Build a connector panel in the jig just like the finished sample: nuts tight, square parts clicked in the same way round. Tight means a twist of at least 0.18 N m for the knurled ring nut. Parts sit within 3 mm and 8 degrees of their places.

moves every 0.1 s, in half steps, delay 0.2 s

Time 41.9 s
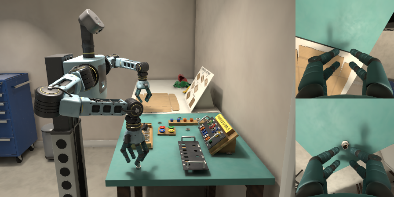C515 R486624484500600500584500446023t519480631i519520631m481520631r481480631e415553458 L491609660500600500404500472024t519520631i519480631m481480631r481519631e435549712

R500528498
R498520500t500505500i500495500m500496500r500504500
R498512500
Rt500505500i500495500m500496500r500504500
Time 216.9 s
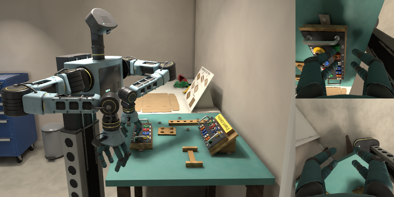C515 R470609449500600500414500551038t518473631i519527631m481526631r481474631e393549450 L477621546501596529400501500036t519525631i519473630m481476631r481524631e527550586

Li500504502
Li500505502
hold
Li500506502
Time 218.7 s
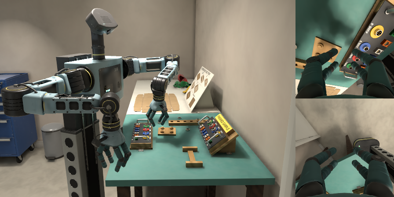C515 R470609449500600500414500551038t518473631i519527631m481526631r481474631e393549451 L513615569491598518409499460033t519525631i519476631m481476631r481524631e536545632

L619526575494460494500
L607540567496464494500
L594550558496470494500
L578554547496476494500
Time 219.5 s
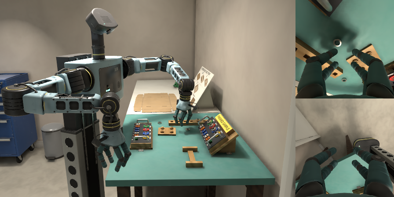C515 R470609449500600500414500551038t518473631i519527631m481526631r481474631e393549451 L548625589491599507431499427033t519525631i519476631m481476631r481524631e528548655

L504504504500498498500
hold
hold
hold
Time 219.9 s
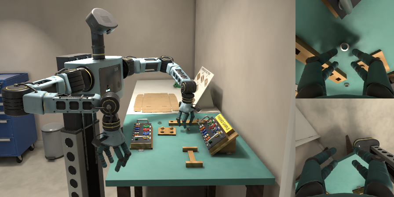C515 R470609449500600500414500551038t518473631i519527631m481526631r481474631e393549451 L552628592492599507434500425033t519525631i519476631m481476631r481524631e528549655

hold
L500504502
L500510500
L500518500
L500522500
L500522502
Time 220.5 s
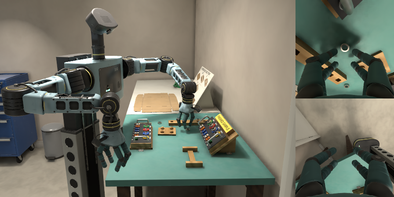C515 R470609449500600500414500551038t518473631i519527631m481526631r481474631e393549451 L552629591492599507434500425033t519525631i519476631m481476631r481524631e528550655

L500520502e504498492
L500514502e502498496
L500510502
hold
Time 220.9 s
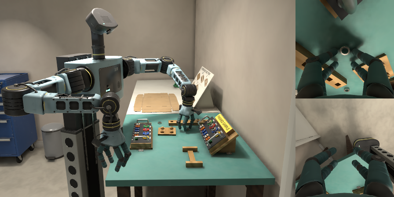C515 R470609449500600500414500551038t518473631i519527631m481526631r481474631e393549451 L552633591492599507434500425033t519525631i519476631m481476631r481524631e529551654

hold
hold
L500504500
L498502500t500496500i500505500m500505500r500494500
hold
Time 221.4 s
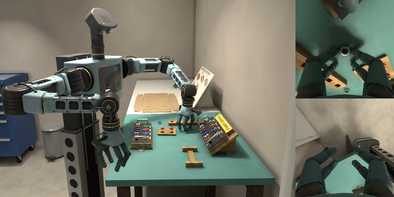C515 R470609449500600500414500551038t518473631i519527631m481526631r481474631e393549450 L552633591493600507434500425033t518524631i519475631m481476631r481524631e529550654

Lt500495500m500505500
L498502502t500495500i500505500m500505500r500494500
Li500505500m500505500r500494500
Lt500495500i500505500m500505500r500494500
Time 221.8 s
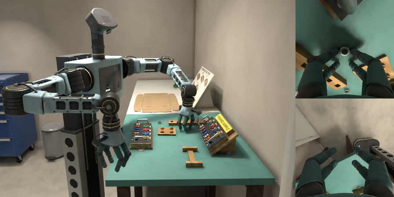C515 R470609449500600500414500551038t518473631i519527631m481526631r481474631e393549450 L552633591493600507434500425027t518521631i519478631m481480631r481518631e529550654

Lt501500500i500503500m500505500r500494500
Lt500501500i500501500m500505500r500494500
Lt500501500m500505500r500494500
L498502502m500505500r500494500
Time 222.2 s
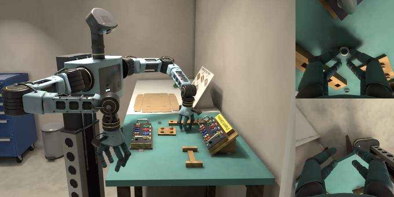C515 R470609449500600500414500551038t518473631i519527631m481526631r481474631e393549451 L552633591493600507434501425023t519519631i519480632m481486631r481512631e529550654

Lm500505500r500495500
Lm500505500
Lm500505500
Lt500497499i500506498m500505498r500494497
Lt500496499
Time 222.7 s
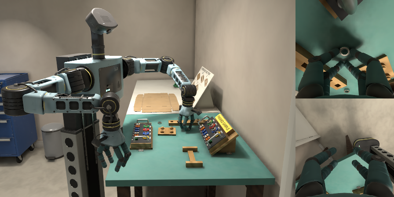C515 R470609449500600500414500551038t518473631i519527631m481526631r481474631e393549451 L552633591493600507434501425023t519519631i519480632m481492632r481506632e529550654

L496496502i500507498r500493497
L492488498
L478470489500498500500
L463450478500496500500
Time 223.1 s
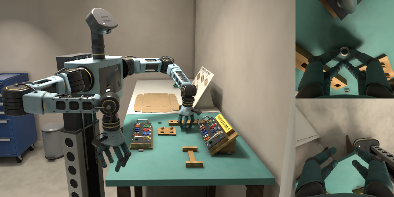C515 R470609449500600500414500551038t518473631i519527631m481526631r481474631e393549451 L552633591493599507434500425021t519518631i519481631m481492631r481505631e529550654

L439434465500494500500
L420424453500490502500
L400428440500488502500
L387440431500486502500
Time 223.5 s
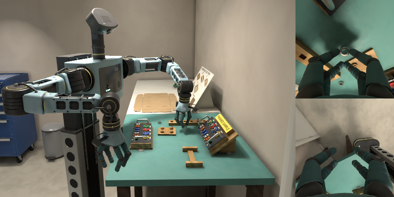C515 R470609449500600500414500551038t518473631i519527631m481526631r481474631e393549451 L546625587493600507436500423021t519519631i519481631m481492631r481505631e528548654

L377460425500486500500e527482439
Re502498500 L369478422500486502500e529486421
L363490418500484502500
L361498418500484502500
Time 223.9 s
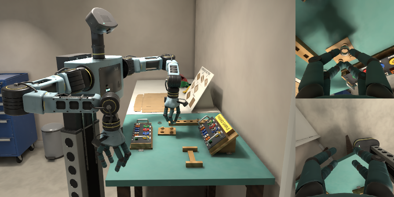C515 R470609449500600500414500551038t518473631i519527631m481526631r481474631e393549450 L528615576493600506442501418021t519519631i519481631m481492631r481505631e531545649

L361498416498484502500
L365500418498484502500
L377502427498486502500
L394504440498488502500
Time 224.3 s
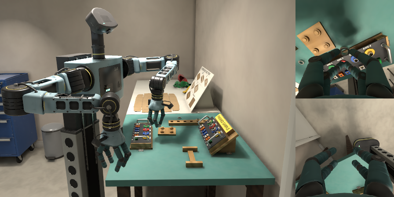C515 R470609449500600500414500551038t518473631i519527631m481526631r481474631e393549451 L506615562492600506449501414021t519519631i519481631m481492631r481505631e536545632

L422506457498492502500
L449510472498494502500
L473512487
L486512495
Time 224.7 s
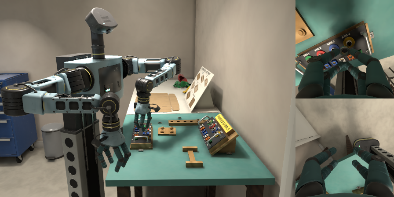C515 R470609449500600500414500551038t518473631i519527631m481526631r481474631e393549451 L490616552492600505455501411021t519519631i519481631m481492631r481505631e536546613

L496510500
L498506502
hold
hold
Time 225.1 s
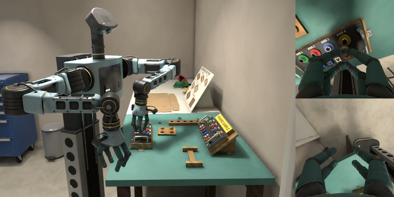C515 R470609449500600500414500551038t518473631i519527631m481526631r481474631e393549450 L488618550491599505456500410021t519519631i519481631m481492631r481505631e536548610

hold
L506502498
L514504495
L520506493
L522508493
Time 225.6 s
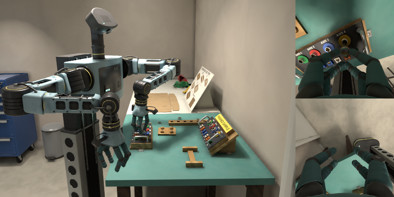C515 R470609449500600500414500551038t518473631i519527631m481526631r481474631e393549451 L488618550491599504456500410021t519519631i519481631m481492631r481505631e536548610

L516510497
L508512498e500498498
L502514500
L500516502
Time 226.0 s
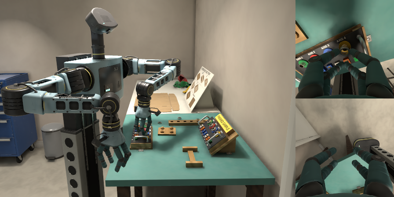C515 R470609449500600500414500551038t518473631i519527631m481526631r481474631e393549451 L492620549491599505456500410021t519519631i519481631m481492631r481505631e536549610

L500514502
L500512502
hold
hold
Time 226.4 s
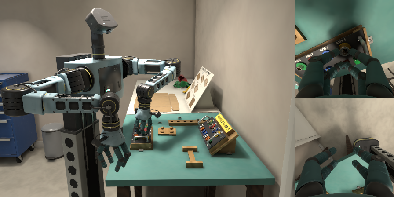C515 R470609449500600500414500551038t518473631i519527631m481526631r481474631e393549451 L492622549491599505456500410021t519519631i519481631m481492631r481505631e536549610

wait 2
Li500504499m500504498r500496498
Lt500499500i500501500m500501500r500499500
Lt500501500i500499500m500499500r500501500
Lt500504500i500497500m500497500r500503500
Lt500506500i500495500m500495500r500505500
L498500504t500508500i500492500m500486500r500517500
L498500504t500503500i500496500
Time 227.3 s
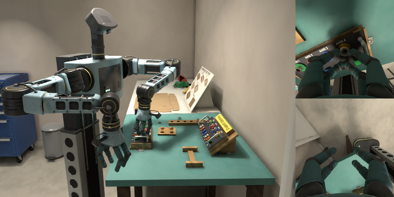C515 R470609449500600500414500551038t518473631i519527631m481526631r481474631e393549451 L492623548491599504456500410024t519520631i519480631m481491632r481506632e536549610

Lt500499500i500501500r500514500
L500500502502500502500t500497500r500506499
L500500502505500512500
L502498500511500522500
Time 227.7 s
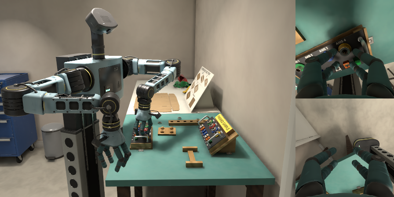C515 R470609449500600500414500551038t518473631i519527631m481526631r481474631e393549451 L492623549491599504456500410035t519525631i519474631m481478632r481521632e536549610

L502498500515500531500
L504498500515496533500
L502496498509476524500
L500494498505452514500
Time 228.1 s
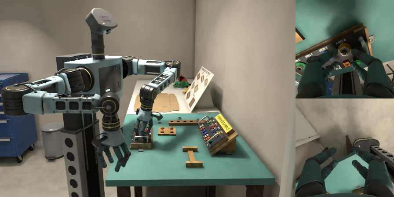C515 R470609449500600500414500551038t518473631i519527631m481526631r481474631e393549451 L492623548481598509456500410030t519523631i519477631m481477632r481523631e536551610

L498498496502430506500
L496502494500416502500t500495500i500505500m500506499r500495500
L498504492500414500500
L500502494500422500500t500495500i500505500m500506500
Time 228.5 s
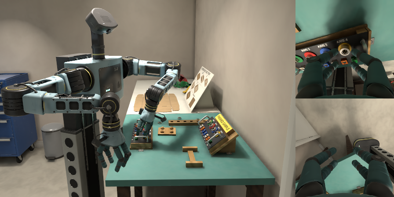C515 R470609449500600500414500551038t518473631i519527631m481526631r481474631e393549451 L492622548469595508476500403030t519523631i519477631m481477632r481523631e536554613

L500500496500446500500t500499500i500502500m500502500
L498500500500476500500t500495498i500509497m500507498r500493498
L498500506500522500500t500489496i500518493m500515494r500485494
L498500510500564500500t500485494i500523490m500520491r500480491
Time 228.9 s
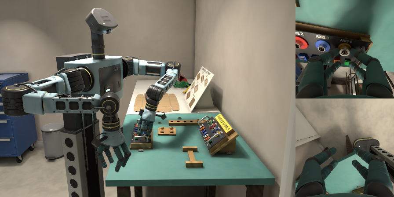C515 R470609449500600500414500551038t518473631i519527631m481526631r481474631e393549451 L492622546468595494519500402023t519519631i519480632m481482631r481519631e536554619

L499500514500602500500
L501500516500624500500t500485494i500522491m500509496r500491496e493490436
L505498516500636500500t500487495i500521491m500507497r500493497e491492434
L507498516500642500500t500487496i500520492m500506498r500494498e487490429
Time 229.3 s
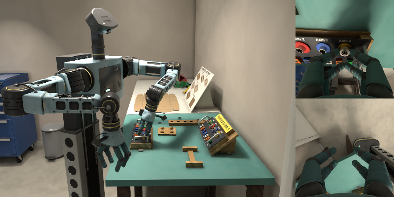C515 R470609449500600500414500551038t518473631i519527631m481526631r481474631e393549451 L492623547468595502494500400019t519517630i519482631m481494626r481506626e536555616

L509498514500644500500e485492433
L512498510500644500500t500488496i500519493m500505498r500495498e483482433
L514498509500642500500t500488496i500517493m500504498r500496498e482482441
L516500507500642500500t500490497i500516494m500503499r500497499
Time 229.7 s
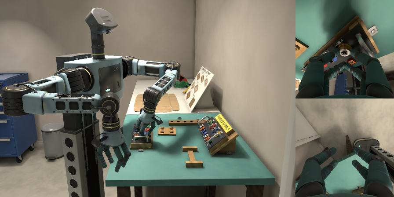C515 R470609449500600500414500551038t518473631i519527631m481526631r481474631e393549450 L493623550479595524426500433019t519518631i519482631m481494627r481506627e534553605

L516498503502642500500i500515495m500502499r500499500
L514500499502644498500t500491497i500514495m500501499
L514500497500644498500i500513496r500499500
L512498495500644498500t500492498i500512496m500499500r500501500
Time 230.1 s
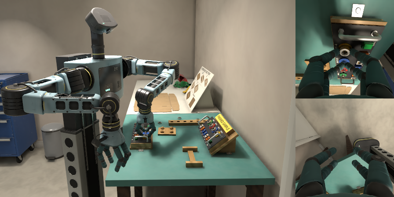C515 R470609449500600500414500551038t518473631i519527631m481526631r481474631e393549450 L496623551502595532400500507019t519518631i519482631m481494627r481507627e532550597

L510498490500642500500
L508500488502642500500
L504500488502642500500i500511496
L503500488500640500500t500494498i500508497
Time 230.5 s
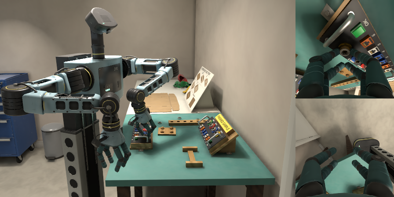C515 R470609449500600500414500551038t518473631i519527631m481526631r481474631e393549450 L499623549525595520437501578020t519518631i519482631m481493627r481508628e531545594

L499500488500632498500t500498499i500503499
L498498490500616498500t500501500i500499500m500499500r500501500
L496498494500580498500t500503500i500497500m500497500r500503500
Lt500505500i500495500m500494500r500505500
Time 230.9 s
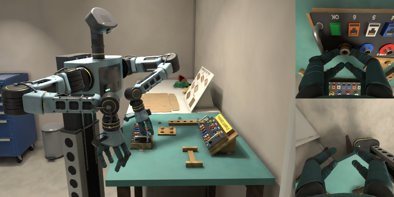C515 R470609449500600500414500551038t518473631i519527631m481526631r481474631e393549450 L500623546532595496510500599020t519518631i519482631m481493627r481508628e532540598

Lt500505500i500495500m500489502r500510502
Lt499502500i500497500m500489503r500510503
Li500499500m500491503r500509503
L500500502m500494502r500506502
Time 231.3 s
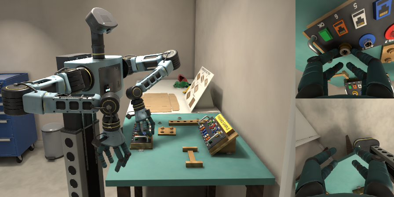C515 R470609449500600500414500551038t518473631i519527631m481526631r481474631e393549450 L499623545530594486544500590029t519523631i519478631m481487628r481513628e532537600

L500498504500482500500m500496501r500504501
L502494508500450500500
L501494512500414502500
L499494514500386500500
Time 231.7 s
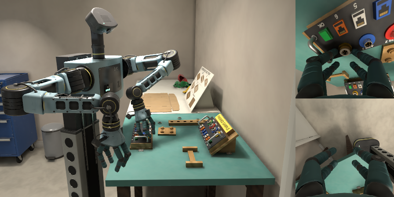C515 R470609449500600500414500551038t518473631i519527631m481526631r481474631e393549450 L499623545530594486542500591031t518523631i519476631m481479631r481522631e532537600

L497498516500368500500
L495498518500360500500
L493500516500358500500
L489500516500358498500
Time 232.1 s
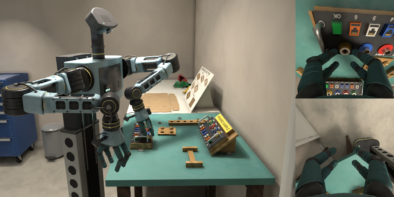C515 R470609449500600500414500551038t518473631i519527631m481526631r481474631e393549450 L500622547532595504488500599030t518523631i519477631m481477631r481523631e531541596

L487500513500358498500
L486500511500358498500
L486500509500358500500
L484498505498358500500
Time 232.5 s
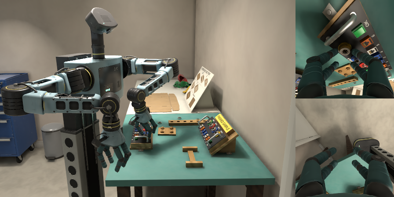C515 R470609449500600500414500551038t518473631i519527631m481526631r481474631e393549450 L498622550519595526420500560030t518523631i519477631m481477631r481523631e531547594

L484500501500356500500
L484500499500356500500e514518547
L486500495500356500500e516510555
L488498494500358500500
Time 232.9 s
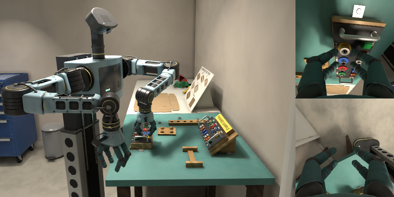C515 R470609449500600500414500551038t518473631i519527631m481526631r481474631e393549451 L495622551495595532401500484030t518523631i519477631m481477631r481523631e533552599

L490500490500358500500
L492504490500358502500
L495506488500364502500t500495500i500505500m500504500r500495500
L496504490498374502500
